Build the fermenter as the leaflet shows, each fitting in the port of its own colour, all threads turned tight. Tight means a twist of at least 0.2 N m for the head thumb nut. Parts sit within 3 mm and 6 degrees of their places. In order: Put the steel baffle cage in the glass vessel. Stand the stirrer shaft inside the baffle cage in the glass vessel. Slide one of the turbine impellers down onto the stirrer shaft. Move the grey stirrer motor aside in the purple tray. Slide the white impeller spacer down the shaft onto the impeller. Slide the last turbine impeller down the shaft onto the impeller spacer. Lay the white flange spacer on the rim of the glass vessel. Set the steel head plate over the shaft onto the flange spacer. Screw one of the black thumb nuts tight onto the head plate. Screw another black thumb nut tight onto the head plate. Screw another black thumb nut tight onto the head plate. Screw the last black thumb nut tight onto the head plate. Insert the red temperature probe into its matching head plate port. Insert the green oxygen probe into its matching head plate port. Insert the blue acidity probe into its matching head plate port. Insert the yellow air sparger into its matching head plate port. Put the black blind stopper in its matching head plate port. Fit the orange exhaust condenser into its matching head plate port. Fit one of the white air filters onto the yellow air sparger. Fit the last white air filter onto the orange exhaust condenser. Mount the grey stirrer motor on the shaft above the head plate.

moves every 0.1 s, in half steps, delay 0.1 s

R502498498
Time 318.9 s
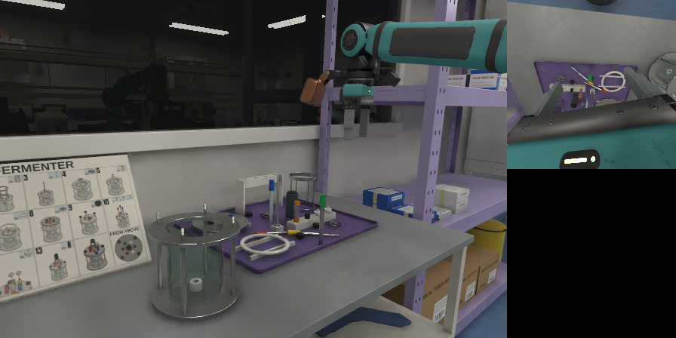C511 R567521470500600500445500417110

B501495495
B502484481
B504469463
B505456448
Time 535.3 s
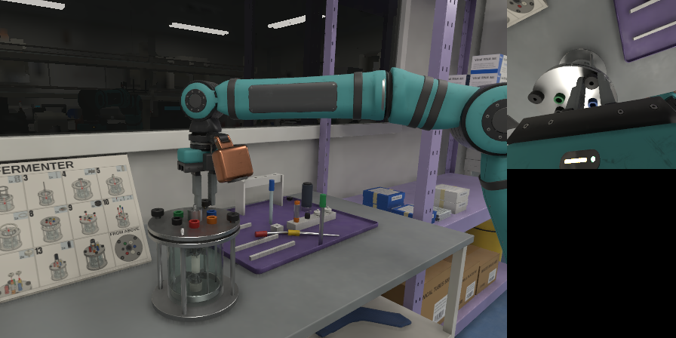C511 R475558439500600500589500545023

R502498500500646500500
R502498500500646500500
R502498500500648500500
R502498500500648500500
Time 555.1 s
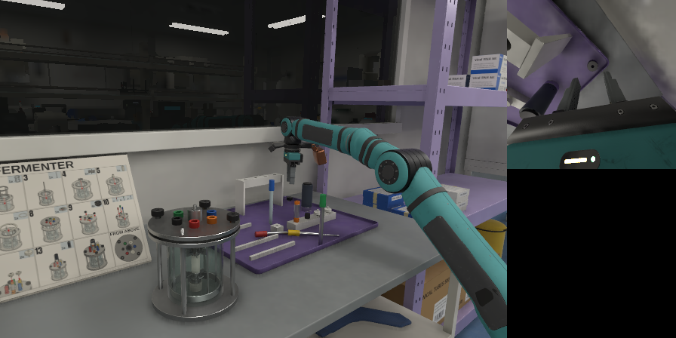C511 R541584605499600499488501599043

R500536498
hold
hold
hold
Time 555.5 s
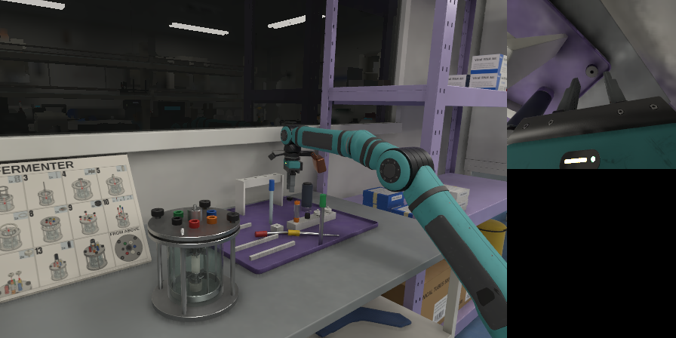C511 R541591606499600499488501599043

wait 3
R500496496
R498496494
hold
hold
R500498496
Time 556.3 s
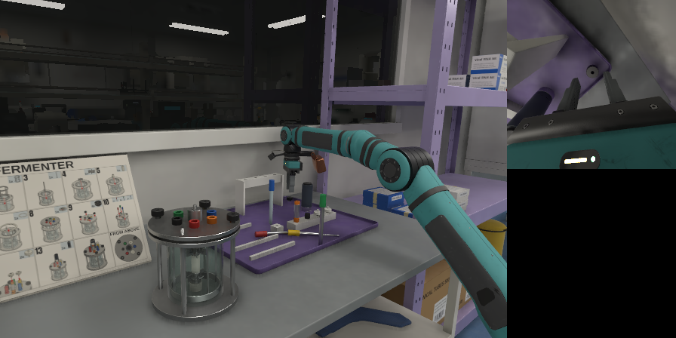C511 R541591605499600499488501599043

hold
hold
R500512498502500498500
R500528500
R500542502
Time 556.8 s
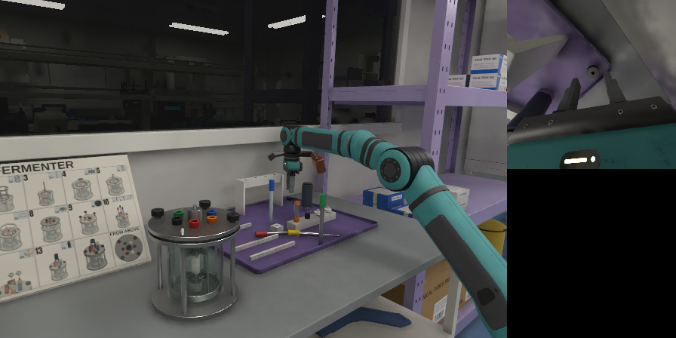C511 R541592605500600499488501599043

R500544502
R500538500
R500528498
hold
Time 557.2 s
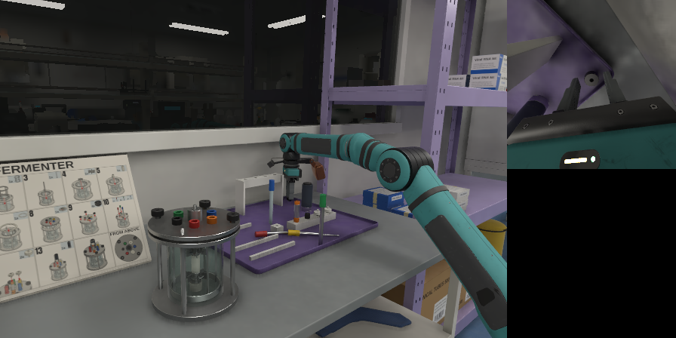C511 R541599606500600500488500599043

R500508496
hold
hold
R500508496498500500460
R500508496498500500460
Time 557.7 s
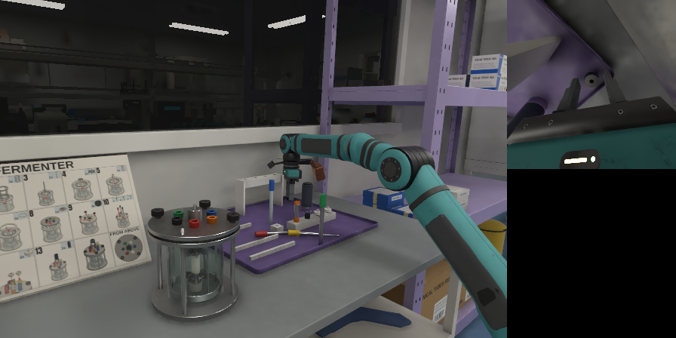C511 R541599606500600501488499599043

R500508496498500500460
R500498498498500500476
R500494498
R500470498
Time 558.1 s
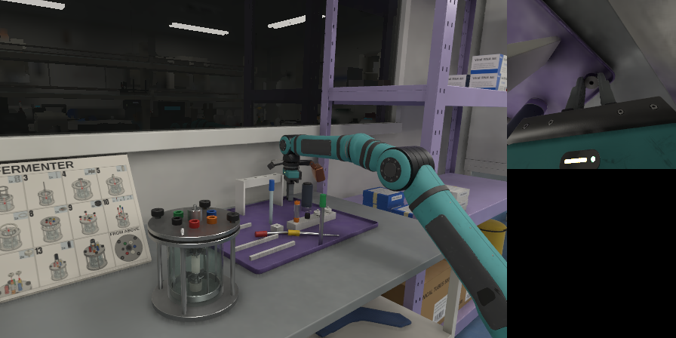C511 R541601606500600500488500599023

R500436496
R500390496
R500356494
R495340482
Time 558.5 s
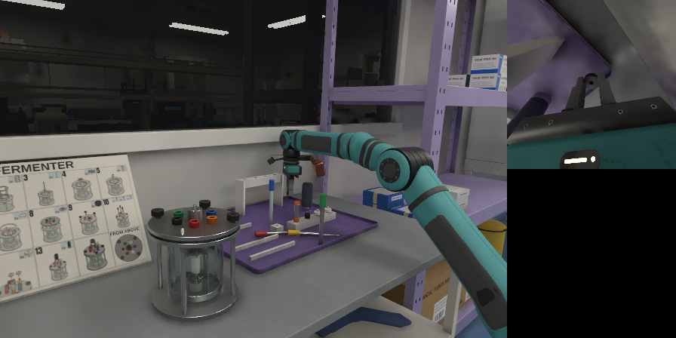C511 R540593606500600500488500599023

R488340463500496500500
R475358423500482500500
R463386388500462500500
R452416359500436500500
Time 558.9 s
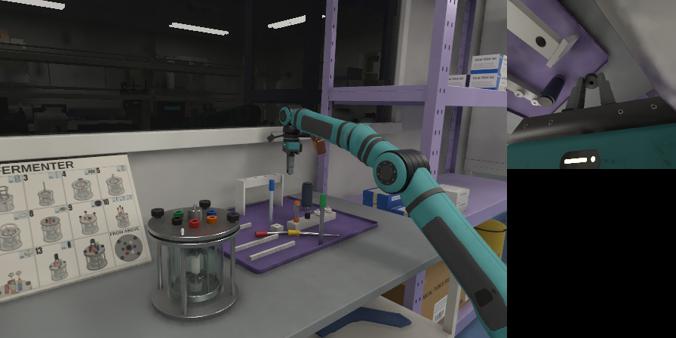C511 R539568601500600500486500599023

R449438347500414500500
R447460345500396500500
R449472347500386500500
R449480349500380500500
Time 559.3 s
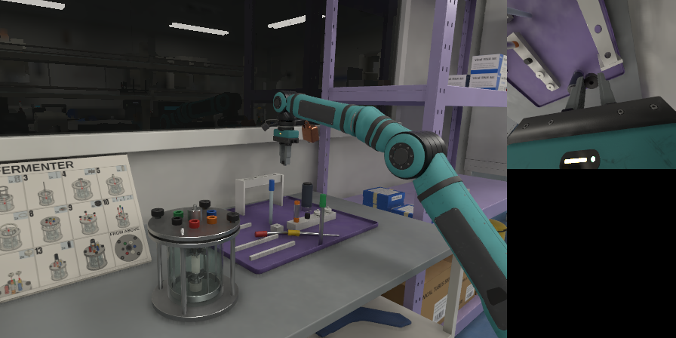C511 R531557578500600500446500584023

R451482351500378502500
R451484351500378502500
R451486351500378502500
R451486351500378500500
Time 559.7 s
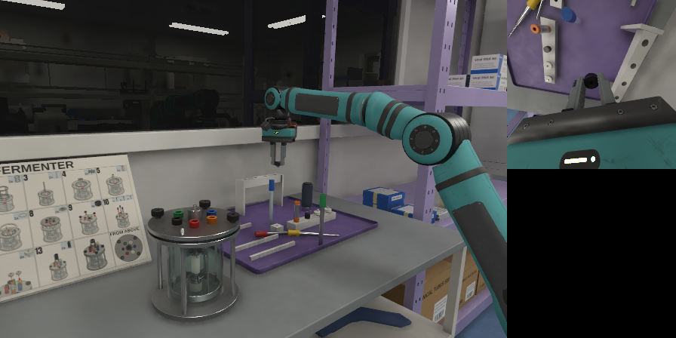C511 R523554554500600500405500531023

R451486353500378500500
R451484353498376500500
R451484353498376502500
R451486353498378500500
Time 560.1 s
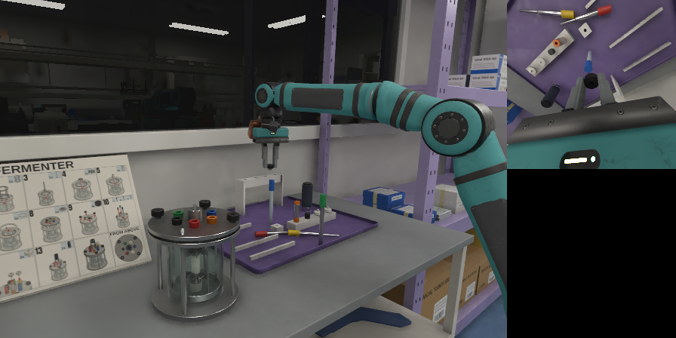C511 R514553530501600501407501463023

R451486353498378500500
R451486353498378500500
R451486353498378500500
R451484353498378502500
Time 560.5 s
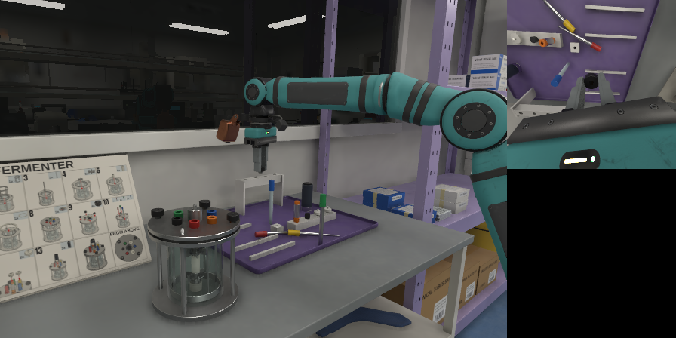C511 R506551506501600501453501412023

R451484353498378502500
R451484353498378500500
R451486353498378500500
R451486353498378500500
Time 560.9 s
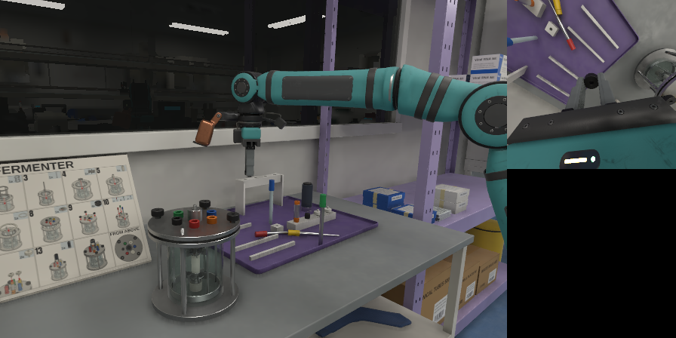C511 R498549483500600501520501402023

R451486355498376500500
R451484355498376500500
R451484355498378500500
R451486353498378500500
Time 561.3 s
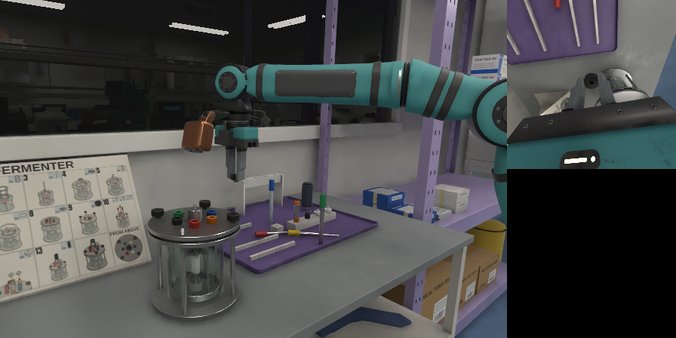C511 R490547459500600501578500438023

R451486353498378500500
R449486349498378500500
R447490347498382498500
R447496343498396498500
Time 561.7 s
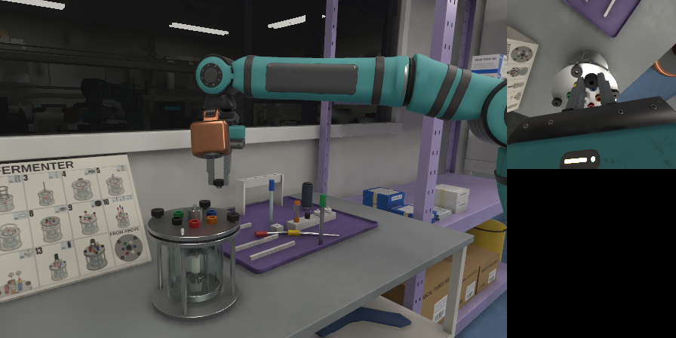C511 R482545435500600501600500502023

R447502345500414500500
R454512360500440500500
R463522382498462500500
R475532419498480500500
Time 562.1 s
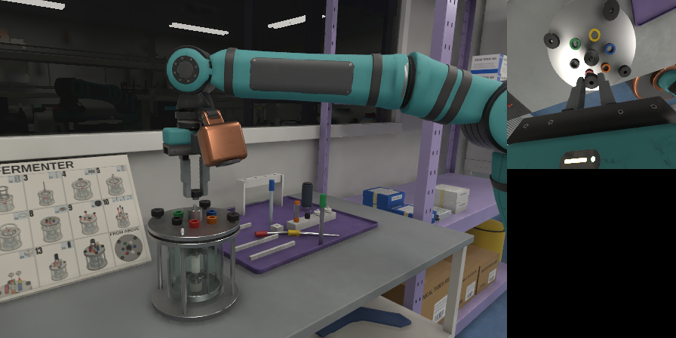C511 R473546410500600501586499552023

R485532451
R495522476
hold
R502502496
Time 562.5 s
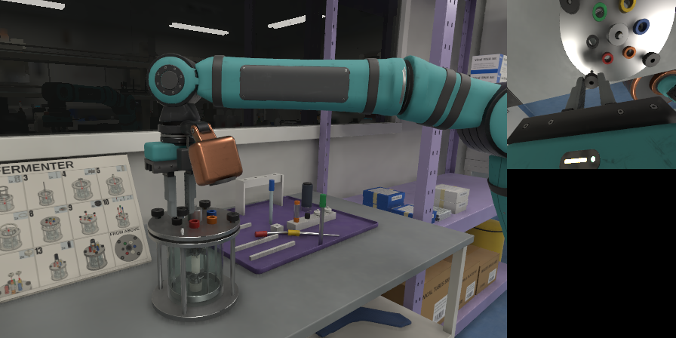C511 R470551400501600500581499559023

hold
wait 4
R504496502
R506496502
hold
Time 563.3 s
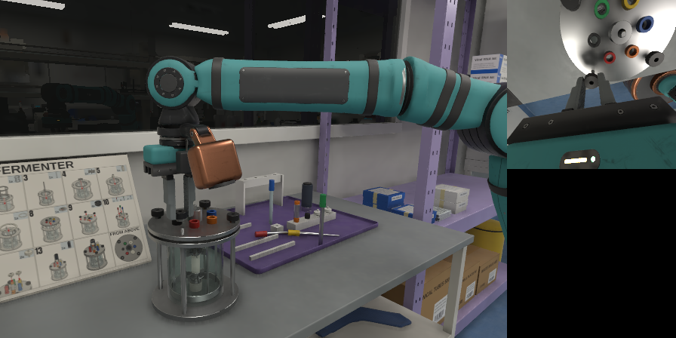C511 R469552399500600500581500559023

hold
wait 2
R504500502
R504506502498500498500
R504510502496500498500
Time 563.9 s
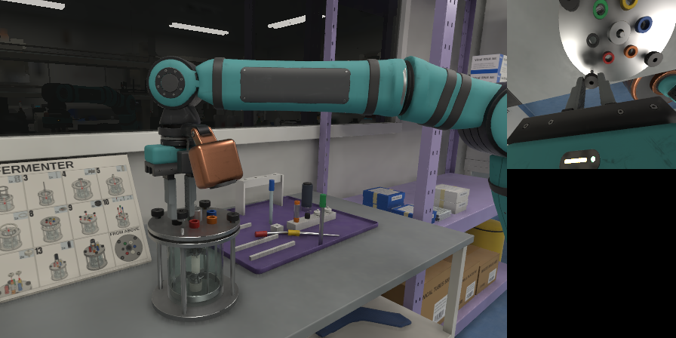C511 R470552399500600500581500559023

R504512502496500496500
R504512502496500498500
R502512500
R502512500
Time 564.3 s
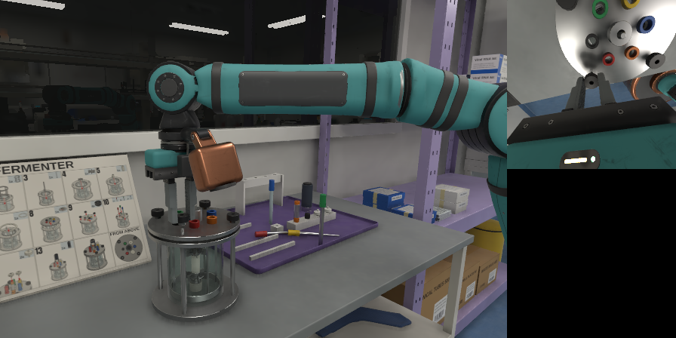C511 R470554400502600498581500559023

R502512500
R504508500
hold
hold
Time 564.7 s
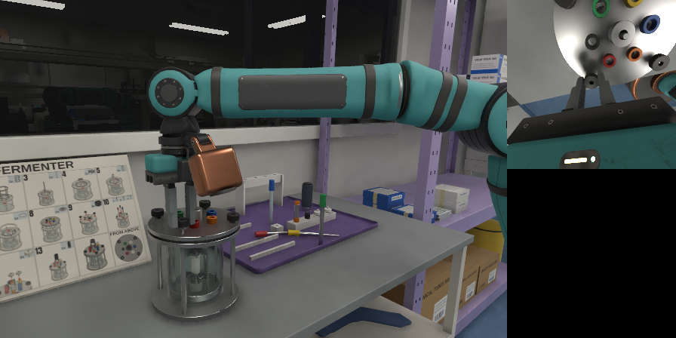C511 R470556400502600497581500559023

hold
R502500500502546498500
R502502500502592498500
R502502500504628498500
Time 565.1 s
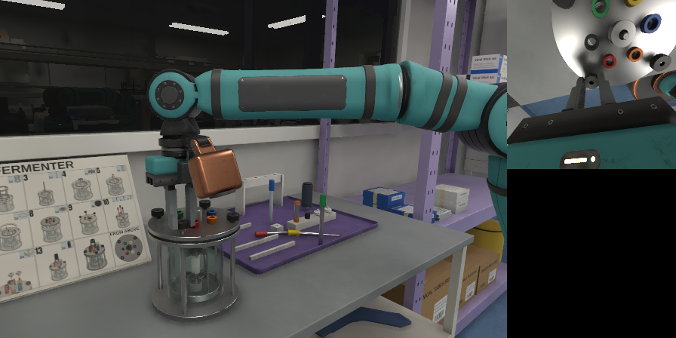C511 R470557400502600497583500555023

R502500502504640498500
R502498502504644498500
R502496502502646496500
R502496502504646496500
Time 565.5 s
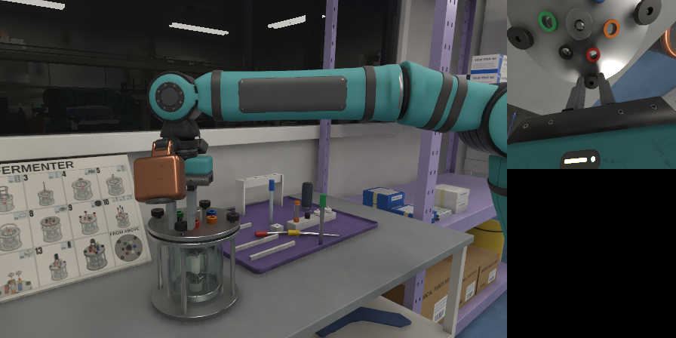C511 R470557400502600497599498484023

R502496502502646496500
R502496502502646496500
R502498502502646496500
R502498502504646496500
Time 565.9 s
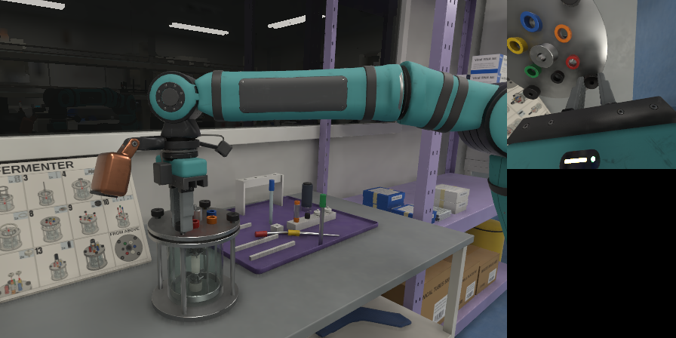C511 R470557399502600497555497417023

R500498502504646496500
R500498502504648494500
R500498502504648496500
R500498502504646496500
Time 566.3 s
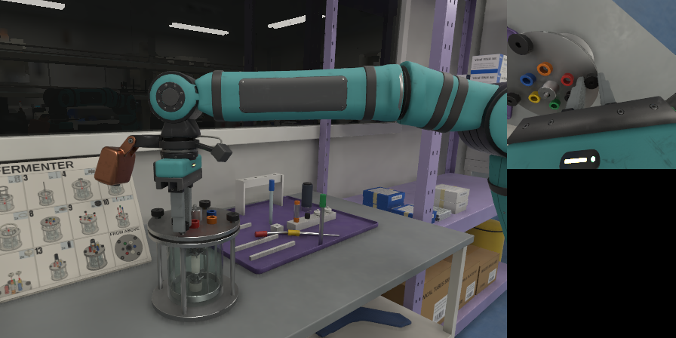C511 R470557399502600497476497403023

R500498504506646496500
R500498504506646494500
R502498504506646494500
R502498504506646494500
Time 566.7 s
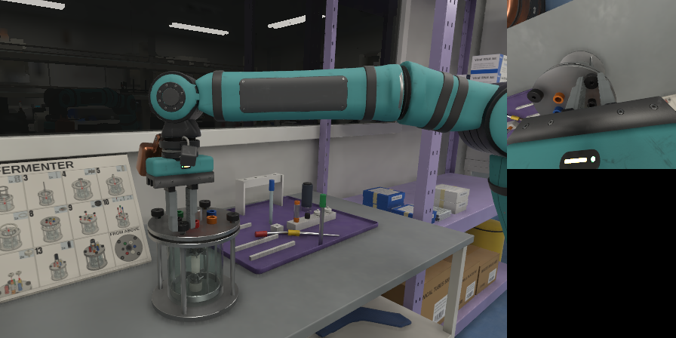C511 R470557399501600496412499452023

R502498504506646494500
R502496504506648492500
R502496504504648492500
R502496504504646492500
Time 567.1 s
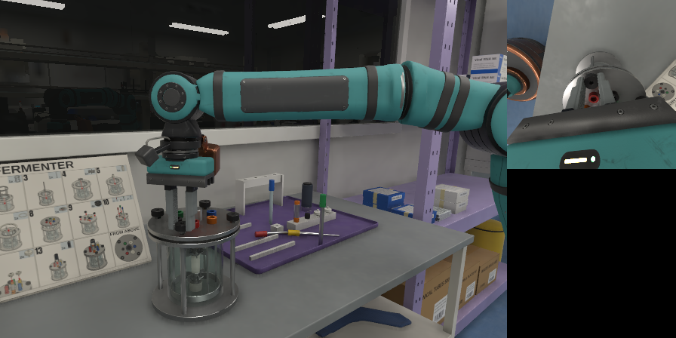C511 R470557399501600497405502532023

R502496504502646494500
R502496504502642494500
R502496502502610494500
hold
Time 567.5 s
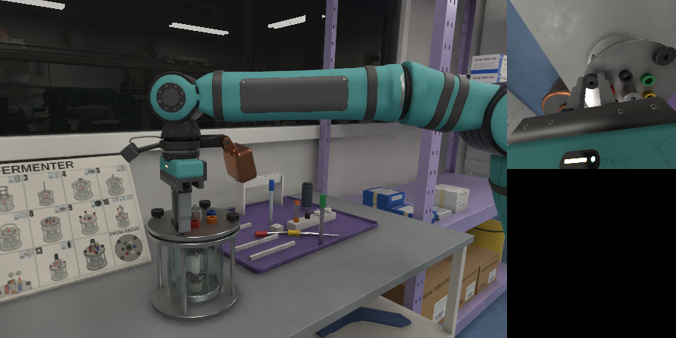C511 R470558399501600497460503591023

R502496502500528498500
hold
hold
hold
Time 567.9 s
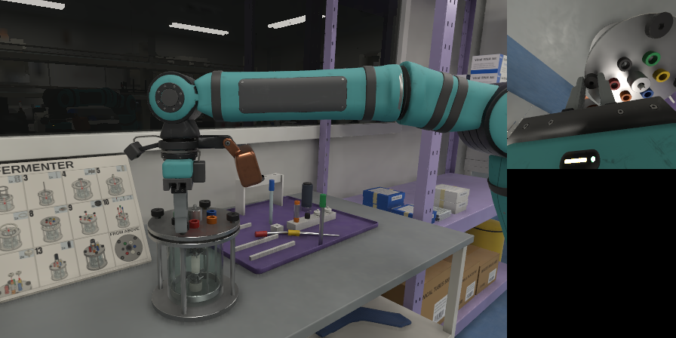C511 R470558399502600497487503599023

hold
R502496500500500500500
hold
hold
hold
R502496500500500500500
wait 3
R504496500500490500511
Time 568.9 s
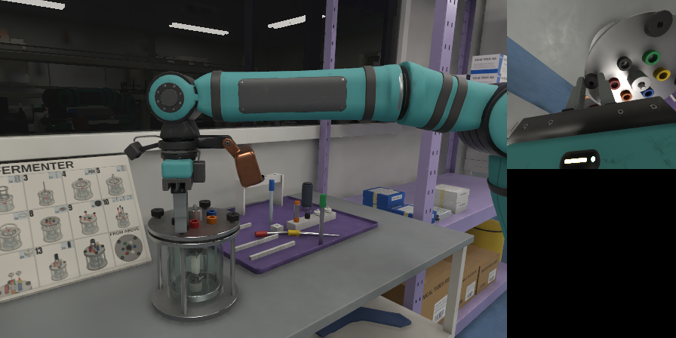C511 R470558399502600498489503599023

R504496500498476500500
R504496500498438502500
R502496500498402502500
R502496500498374504500
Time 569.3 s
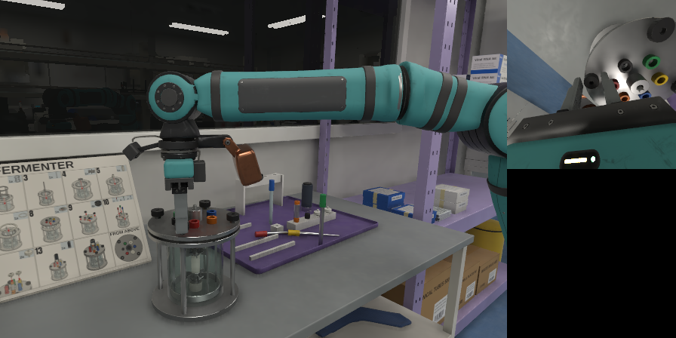C511 R470557399502600497476503597034

R502498500498362504500
R504498500496358504500
R504496500496358504500
R504496500496358504500
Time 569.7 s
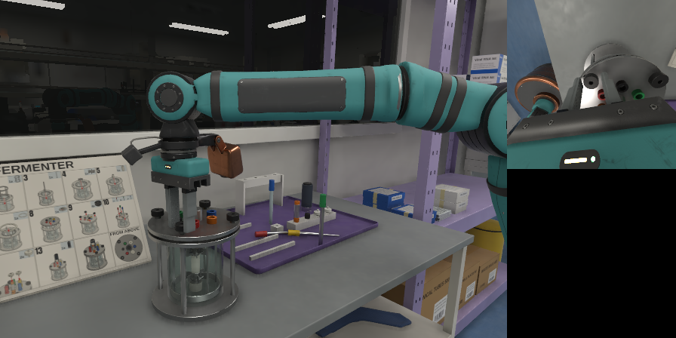C511 R470558399502600497417503556034

R502496500498358506500
R502498500498358506500
R502496500498358506500
R504496500496358504500
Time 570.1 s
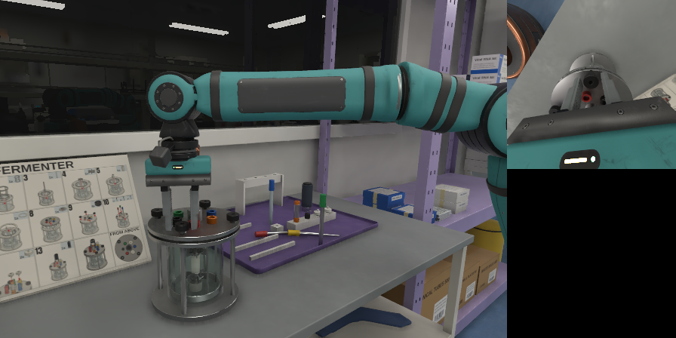C511 R470557399502600497402502479034

R504496500496358504500
R504498500496356504500
R502498500496356504500
R502496500496358504500
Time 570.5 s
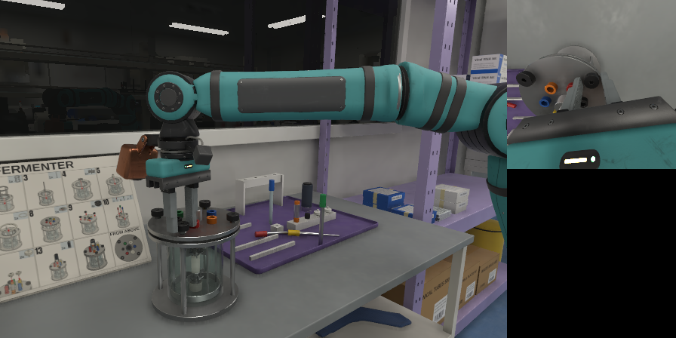C511 R470557399503600497447499415034

R502496500496358504500
R504496500496358506500
R504496500496358504500
R504496500496358504500
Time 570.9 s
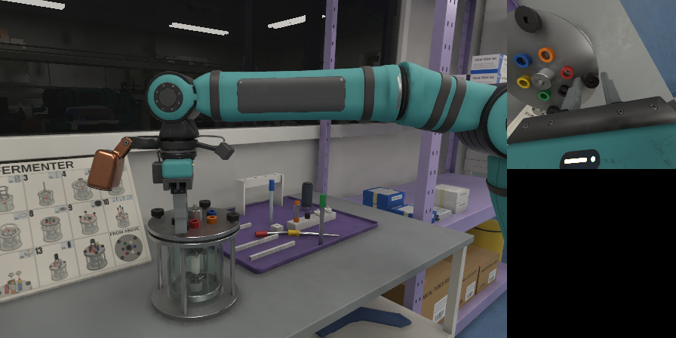C511 R470557399502600498525497403034

R502498500496358504500
R502498500496358504500
R502498500496358504500
R502496500496358504500
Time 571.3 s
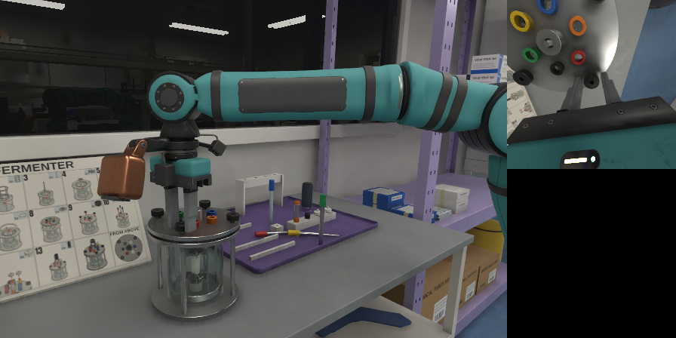C511 R470557399502600497587497451034

R502496500496356504500
R502496500498356504500
R504496500498358504500
R504498500498358502500
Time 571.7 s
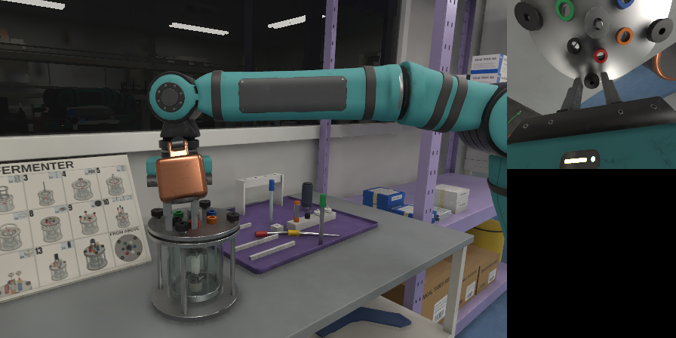C511 R470557399502600497596499530034

R504498500498358502500
R502498500498374502500
R502496500498408502500
R502496500500450502466
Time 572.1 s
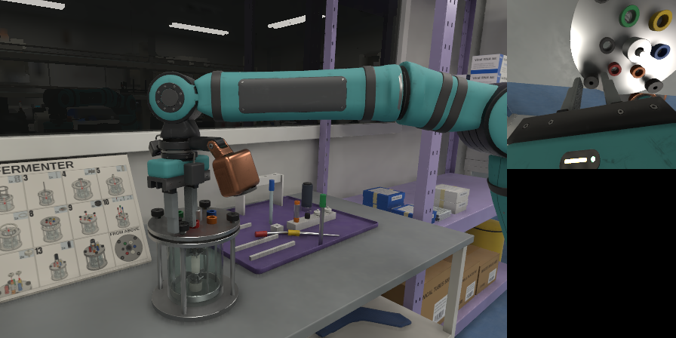C511 R470558399502600497547502589034

R502496500500486500500
R504496500502526500500
R504496500502574498500
R504498500502614498500
